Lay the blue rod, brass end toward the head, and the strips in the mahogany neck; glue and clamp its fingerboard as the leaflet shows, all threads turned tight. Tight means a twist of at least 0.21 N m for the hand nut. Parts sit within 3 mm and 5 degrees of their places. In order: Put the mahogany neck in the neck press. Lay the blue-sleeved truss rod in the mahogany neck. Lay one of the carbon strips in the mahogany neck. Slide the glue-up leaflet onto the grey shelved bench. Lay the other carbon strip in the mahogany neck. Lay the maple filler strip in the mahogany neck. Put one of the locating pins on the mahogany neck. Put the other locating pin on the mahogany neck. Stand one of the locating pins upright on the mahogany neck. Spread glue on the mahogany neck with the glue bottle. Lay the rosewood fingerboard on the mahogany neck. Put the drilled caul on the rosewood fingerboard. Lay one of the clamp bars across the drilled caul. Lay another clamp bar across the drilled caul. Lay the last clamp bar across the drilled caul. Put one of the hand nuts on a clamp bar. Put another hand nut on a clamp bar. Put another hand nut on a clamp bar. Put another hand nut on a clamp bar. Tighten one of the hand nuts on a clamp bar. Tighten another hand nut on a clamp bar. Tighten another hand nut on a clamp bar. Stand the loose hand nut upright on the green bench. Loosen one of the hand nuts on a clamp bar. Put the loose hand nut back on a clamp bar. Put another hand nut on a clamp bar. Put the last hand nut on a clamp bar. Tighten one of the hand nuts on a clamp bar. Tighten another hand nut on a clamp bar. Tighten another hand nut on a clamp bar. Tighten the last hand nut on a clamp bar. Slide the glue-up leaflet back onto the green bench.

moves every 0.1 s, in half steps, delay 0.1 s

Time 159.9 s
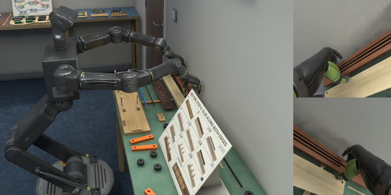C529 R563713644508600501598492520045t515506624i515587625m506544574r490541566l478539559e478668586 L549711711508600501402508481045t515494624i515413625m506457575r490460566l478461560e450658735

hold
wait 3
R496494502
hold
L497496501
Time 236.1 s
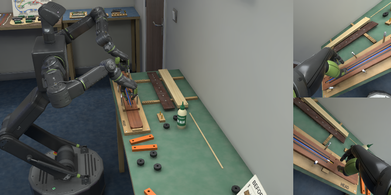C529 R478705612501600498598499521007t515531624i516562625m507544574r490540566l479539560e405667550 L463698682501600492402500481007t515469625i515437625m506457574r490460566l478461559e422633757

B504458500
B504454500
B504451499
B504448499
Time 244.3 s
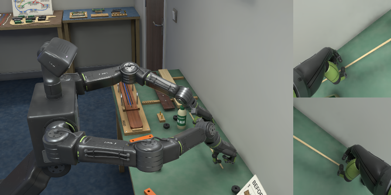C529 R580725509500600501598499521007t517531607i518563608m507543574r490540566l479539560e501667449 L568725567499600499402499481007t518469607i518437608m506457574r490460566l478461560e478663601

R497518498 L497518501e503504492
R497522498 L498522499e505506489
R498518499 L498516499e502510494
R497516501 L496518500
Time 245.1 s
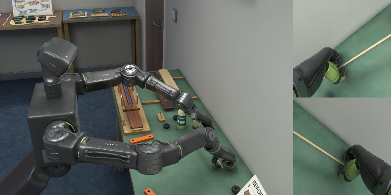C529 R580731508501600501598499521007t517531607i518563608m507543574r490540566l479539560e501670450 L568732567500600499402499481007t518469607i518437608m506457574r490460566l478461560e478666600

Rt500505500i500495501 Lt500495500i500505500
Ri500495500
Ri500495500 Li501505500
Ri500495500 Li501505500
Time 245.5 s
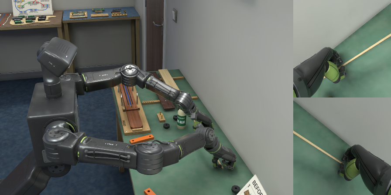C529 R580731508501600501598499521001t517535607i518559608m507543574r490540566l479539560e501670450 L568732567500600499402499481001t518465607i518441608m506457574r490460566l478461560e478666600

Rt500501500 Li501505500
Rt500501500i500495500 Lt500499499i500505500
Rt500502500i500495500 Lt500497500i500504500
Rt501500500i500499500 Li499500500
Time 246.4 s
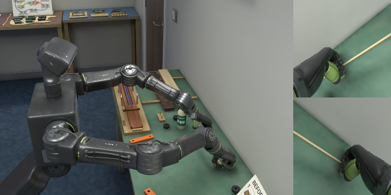C529 R580731508501600501598499521000t518536606i519554607m507543572r490540563l479540557e501670450 L568732567499600499402499481000t518464606i519447607m506457571r490460563l479461557e478666600

Rm500500497l501501498 Lm500500497r500500497l500500498
R497500501m500500497r500500497l500501498 Lm500500497r500500497l501499498
hold
Rm500500497r500501498l500500498 Li501504498m500500497r500499498l500499498
R497500501 L497498501
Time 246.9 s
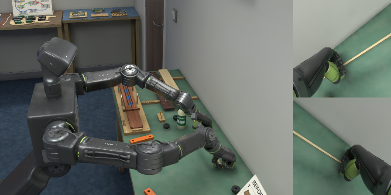C529 R580731508501600501598499521000t517536607i519554608m507543568r490540560l479540554e501670450 L568732567500600499402499481000t518464606i519447608m506457567r490460560l479460554e478666600

R497496501 L497494501
R497490501m500501499r500501499l500501499 L497488501m500499499r499499499
R497482501 L499480502
R497474501 L497476501
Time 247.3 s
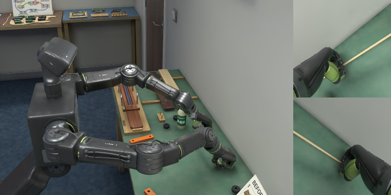C529 R580731508500600501598500521000t517536607i519554608m507544565r490541559l479541553e501669450 L568731567499600499402499481000t518464606i519447608m506456565r490459558l479459553e478665601

R497468501 L497468501
R498458499 L497458501
R498438499 L497438501
R497418501 L497418501
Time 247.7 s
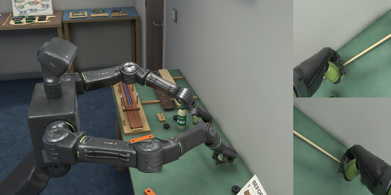C529 R580725508500600501598499521000t517536607i519554608m507544565r490542558l478541552e501666449 L568725567499600499402499481000t518464606i519447608m506456565r490459558l478459553e478662601

R497400501 L496402502e498454492
R497390501 L496392502
R496386500 L494386501
R487392499 L487392499
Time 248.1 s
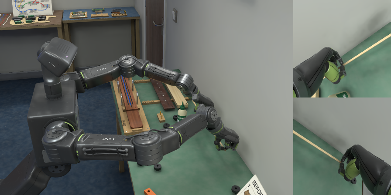C529 R580705508501600501598499521000t517537607i519554608m507544565r490542558l478541552e500658449 L568705567500600499402499481000t518464606i519447608m506456565r490459558l478459553e476653601

R454420490e483454475 L453420492
R418452484 L420452485e465452544
R395476479500502500500 L397476480e460456553
R389490477 L389490477
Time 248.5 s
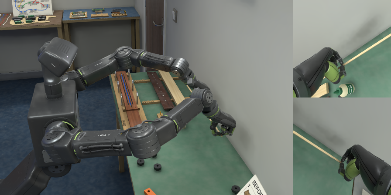C529 R571688506501600500598499521000t517537607i519554608m507544565r490542558l478541552e495648443 L559688565500600499402500481000t518464606i519447608m506456565r490459558l478459553e471643605

R389500477 L389500477
R389504477 L391502478
R389502477 L391502478e465474530
R392500477 L391500478
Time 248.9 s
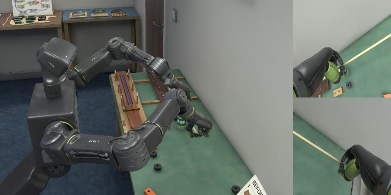C529 R548687501501600501598499520000t517537607i519554608m507544565r490542558l478541552e487646427 L535687560500600499402500481000t518464606i519447608m506456565r490459558l478459553e462637616

R402498479 L401500480
R418498484 L420502485
R444500491e480494480 L444500491
R465502495 L465500495
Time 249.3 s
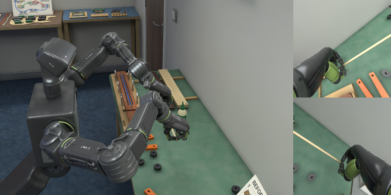C529 R527687496501600501598499520000t518537607i519554608m507544565r490542558l478541552e480647417 L515687556500600500402500481000t518464606i519447608m506456565r490459558l478459553e456632620

R483500497499500502500 L482500498
hold
hold
hold
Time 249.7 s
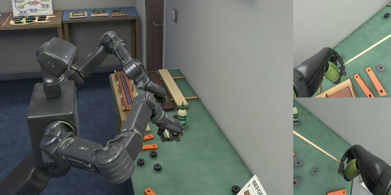C529 R523687495500600500598500520000t518537607i519553608m507544565r490542558l478541552e478646415 L510687555500600500402499481000t518464606i519447608m506456565r490459558l478459553e455631621

hold
B499504500
B499510500
B498518500
B497526500
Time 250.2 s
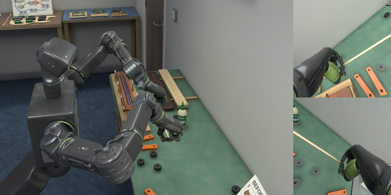C529 R522687496500600500598500520000t518537607i519553608m507544565r490542558l478541552e477646417 L510687556499600500402499481000t518464606i519447608m506456565r490459558l478459553e454631623

B495533499
B494540499
R496498502 L497498501 B494546499
B493551500
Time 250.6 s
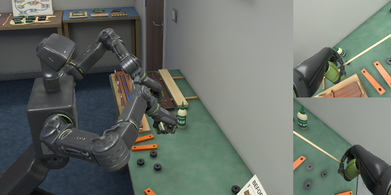C529 R518687509500600500598500520000t518537607i519553608m507544565r490542558l478541552e473645430 L506687569499600500402499481000t518464606i519447608m506456565r490459558l478459553e450632636

B493555500
B492560499
B491564499
Lr500499499 B491567499
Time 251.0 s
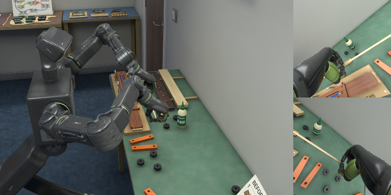C529 R510687532500600500598500520000t518537607i519553608m507544565r490542558l478541552e465646453 L498687592499600500402499481000t517464606i519447608m506456565r490459558l478459553e443632658

B491569499
Lt501496499i501504497 B491570499
B491569499
B491569499
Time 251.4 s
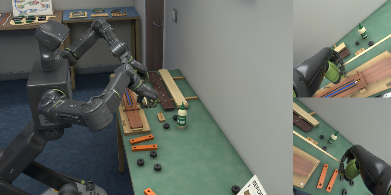C529 R501687560500600500598500519000t517537607i519553608m507544565r490542558l478541552e456646481 L489687620499600499402499482000t517464606i519447608m506456565r490458557l478459553e434632687

B491568499
B491566499
B491563499
B492558500
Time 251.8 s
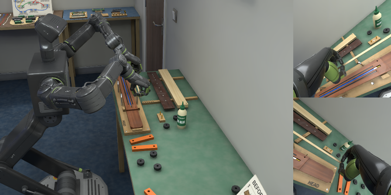C529 R492687588500600500598500519000t517536607i519553608m507544565r490542558l478541552e446646509 L480687648499600499402499482000t518464607i520447608m506456565r490458557l478459553e425632715

B493554500
B494549499
B494543499
B495537500
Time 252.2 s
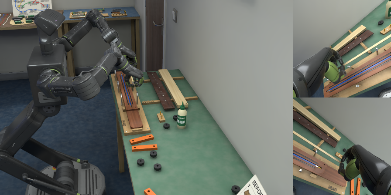C529 R484687611500600500598500519000t517536607i519553608m507544565r490542558l478541552e438646531 L473687671499600499402499482000t518464607i520447607m506456565r490458557l478459553e418632737

B496530500
B497522499
B498515499
B499508500
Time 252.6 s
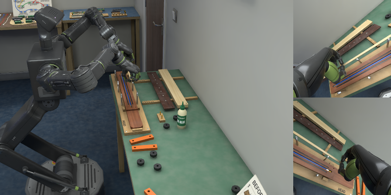C529 R480687624500600500598500519000t517536607i519553608m507544565r490542558l478541552e434646544 L468687684499600499402499482000t518464607i520447607m506456565r490458557l478459553e414632750

hold
hold
hold
hold
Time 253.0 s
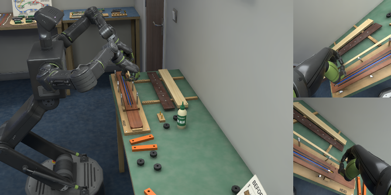C529 R479687625500600500598500519000t517536607i519553608m507544565r490542558l478541552e434646546 L468687685499600499402499482000t518464607i520447607m506456565r490458557l478459553e413632752

hold
R498504496498500499500 L496506495498500499500
R497516486496498500500 L494516487496500500500
R497532475494498498500 L491534473494498498500
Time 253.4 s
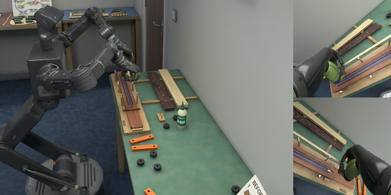C529 R479688625501600500598500519000t517536607i519553608m507544565r490542558l478541552e433646546 L468688685500600499402499482000t518464607i520447607m506456565r490458557l478459553e414632752

R497548467494498498500 L492550464492496497500
R495564471494498498500 L493572470t502496497i500503499
R496574481494498498500 L494588480496498500500e531536484
R497570493 L495586492e528540489
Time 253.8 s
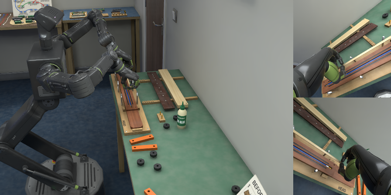C529 R479698619501600495598500520000t517536607i519553608m507544565r490542558l478541552e431652542 L467699678501600495402500481000t518464607i520448607m506456565r490458557l478459553e419636749

R497558501 L496574500498500499500e522538495
R498540503500500500500 L496550502e515526495
R496524502 L497530501
R497508501 L497512501
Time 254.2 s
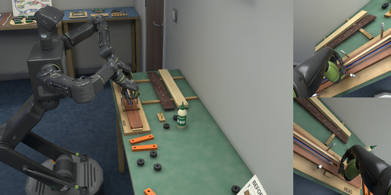C529 R479711618501600494598500521000t517536607i519553608m507544565r490542558l478541552e432657541 L466715677501600493402499480000t519464607i520447608m506456565r490458557l478459553e424644747

hold
Rt500505497i501495497r499501499
hold
hold
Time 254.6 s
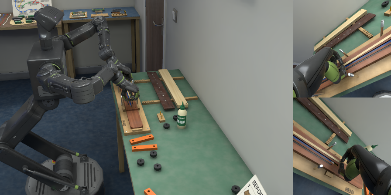C529 R479713617501600494598500521000t517536607i519553608m507544565r490542558l478541552e432657541 L466717677501600493402500480000t519464607i520447608m506456565r490458557l478459553e424645747

R499502502 L499502502
R500506500 L499506502
R498506499 L499506502
R497504501 L499502502t499496498
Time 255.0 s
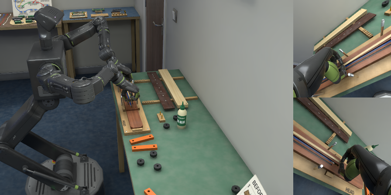C529 R479714617501600494598500521000t517536607i519553608m507544565r489543557l478541552e432658541 L467717677501600493402500480000t519464607i520447608m506456565r490458557l478459553e425645747

hold
L499500502
hold
L499500502
R499500502 L498500503
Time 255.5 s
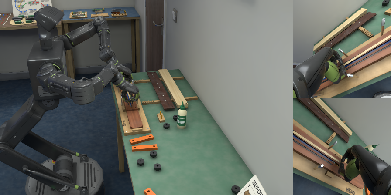C529 R479714617501600494598500521000t517536607i519553608m507544565r489543557l478541552e432658541 L467718677501600493402500480000t519464607i519447608m506456565r490458557l478459553e425646747

R498500503 L498502503
hold
L496500502
hold
hold
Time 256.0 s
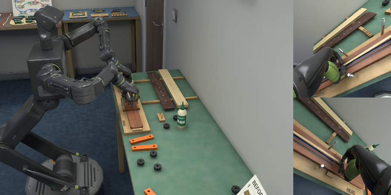C529 R479715618501600494598500521000t517536607i519553608m507544565r489543557l478541552e433658541 L467718677501600493402500480000t518464607i520447608m506456565r490458557l478459553e425646747

hold
hold
R497492501 L497496501
R498490499 L496492500
L496492500498500499500
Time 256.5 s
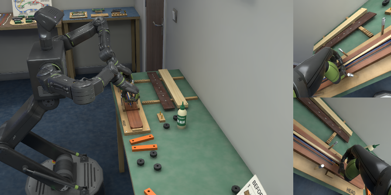C529 R479714618501600494598500521000t517536607i519553608m507544565r489543557l478541552e432658541 L467718677501600493402500480000t518464607i520447608m506456565r490458557l478459553e425646747

L497496501
R497500501 L499500502
L499502502
R499500502i501496498
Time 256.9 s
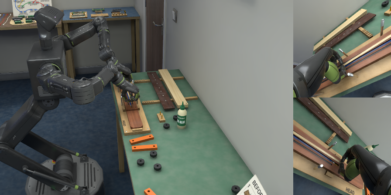C529 R479714617502600494598500521000t517536607i519553608m507544565r489543557l478541552e432658541 L466718677501600493402500480000t519464607i520447608m506456565r490458557l478459553e425646747

R499500502 L499500502
hold
L499500502
hold
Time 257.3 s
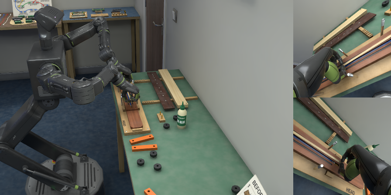C529 R480714617501600494598500521000t517536607i519553608m507544565r489543557l478541552e432658541 L467718677501600493402500480000t518464607i519447608m506456565r490458557l478459553e425646747

L501500503
hold
hold
R496500502
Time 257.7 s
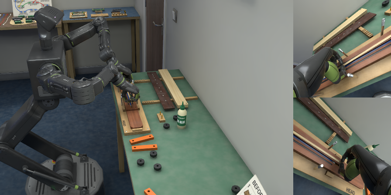C529 R479714617501600494598500521000t517536607i519553608m507544565r489543557l478541552e432658541 L467718677501600493402500480000t518464607i519447608m506456565r490458557l478459553e425646747

L498500503
hold
R498498503
hold
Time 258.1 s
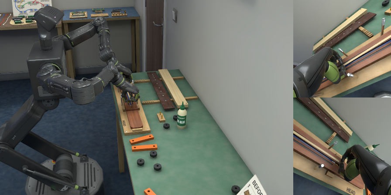C529 R479715617501600494598500521000t517536607i519553608m507544565r489543557l478541552e432658541 L467719677501600493402500480000t518464607i519447608m506456565r490458557l478459553e425646747

hold
R497498505 L497498505
R497498508 L496498507t500497498
L496498507t500499499i500501499
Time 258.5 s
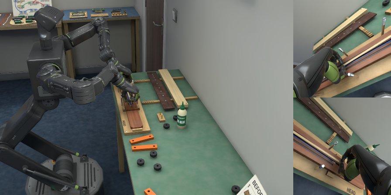C529 R479715618501600494598500521000t517536607i519553608m507544565r489543557l478541552e433658541 L467719678501600493402500480000t518464607i519447608m506456565r490458557l478459553e425646748

R498496503 L498498503t500501500i500499500
Lt500504501i500497500
Lt500506501i500494500
Li499491500m500501504r500501504l500500502
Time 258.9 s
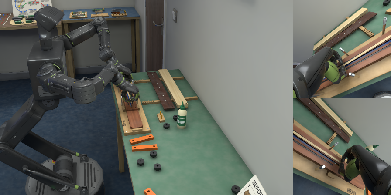C529 R479715618501600494598500521000t517536607i519553608m507544565r489543557l478541552e433658542 L467719678501600493402500480001t518467607i519445608m506456565r490458557l478459553e424647748

Lt500501499m500500506
Li499496500m500500506l501503503
R497500501 L497496501t499499499i499499500m500500505r500500502l501502503
R497508501503500499500 L497492501m500500504r500500502l501501503
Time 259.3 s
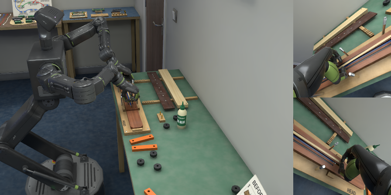C529 R479715618501600494598500521000t517536607i519553608m507544565r489543557l478541552e433658542 L467719678501600493402500480007t518469606i518438608m506456571r490459561l479461556e424647748

R497516501504500500500 L497486501r500500502
R497518501506500502500 L499484502r500500502l500500502
R497518501506500502500t501504498i500497498 L498484503r500500502
R497510501t500501499i500499499 Lr500500502
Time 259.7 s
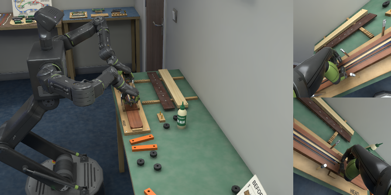C529 R479719618500600498598500521000t517536607i519553608m507544565r489543557l478541552e432660541 L467716678501600493402500480007t517469606i518438608m506456574r490459564l479461558e424645748

R499502502t500499500i500501500 Ll500500501
Rt500497500i500503500 Lr500501501
Rt500494500i500506500
Rt500495500i499508500m500499504r500500502l500499502
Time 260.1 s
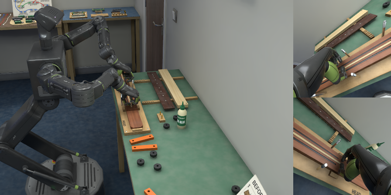C529 R479720618500600498598500521000t517535607i519555608m507544565r489543557l478541552e432661540 L466716678501600493402500480007t517469606i518438608m506456574r490460566l478461560e423645749

Rm500500506r501497504l501498505
Rm499499507r501497504
Rt501500500m499500505r500499503l500500503
Rr500500502l500500502
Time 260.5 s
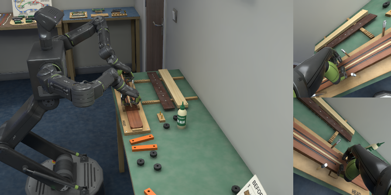C529 R479720618500600498598500521007t517531607i518562608m506543572r490540561l479539557e432661540 L466716678501600493402500480007t517469606i518438608m506456574r490460566l478461560e423645749

Rm500500502r500500502l500500502
Rr500500502
Rr500500502
R497494501r500500502
R497482501
